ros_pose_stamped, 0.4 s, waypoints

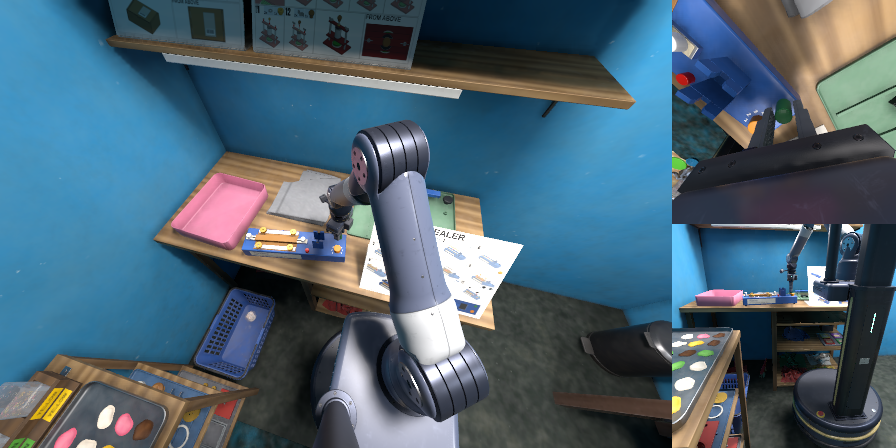R 449 267 872, 1 1 -100, 96 -28 0, 29. Base. Head 14 56. Camera 10 172 1605, 54 13 -83, 24 -97 0
pose: {position: {x: 0.4489, y: 0.2675, z: 0.8722}, orientation: {x: -0.799, y: -0.601, z: -0.004, w: 0.001}}
gripper: {position: 0.0289}
base: {forward: 0.0000, left: 0.0000, turn_left: 0.000}
head: {pan: 0.245, tilt: 0.977}

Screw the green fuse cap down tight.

pose: {position: {x: 0.4488, y: 0.2670, z: 0.8726}, orientation: {x: -0.423, y: -0.906, z: -0.002, w: -0.001}}
